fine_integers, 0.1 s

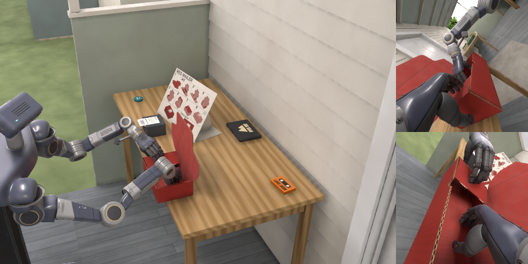R 636 109 799, 21 0 -98, 14 99 3, 45, tips 15 17 125, 21 77 125, 4 77 125, -12 77 122, -28 79 109. L 570 265 849, 47 -31 -83, -26 85 -46, 68, tips 15 -5 125, 21 -90 125, 4 -86 125, -12 -86 122, -28 -91 108. Base. Camera 459 -1484 2085, 16 84 -52, 98 -18 0
63619,10943,79881,2027,29211,182,4494,1502,1688,12455,2092,7683,12532,394,7682,12493,-1250,7730,12182,-2777,7945,10927,56968,26465,84899,-5206,26073,-5729,6819,1532,-514,12453,2104,-9040,12487,403,-8627,12533,-1215,-8628,12162,-2784,-9134,10848,0,0,0

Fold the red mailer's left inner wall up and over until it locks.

63754,10772,78380,2027,29295,369,4381,1607,1789,12490,2093,7681,12534,397,7689,12490,-1251,7712,12179,-2771,7908,10927,57475,26646,84127,-4810,26525,-3600,6263,1532,-917,12454,2096,-8970,12502,404,-8435,12534,-1215,-8128,12162,-2772,-8360,10891,4,-4,2
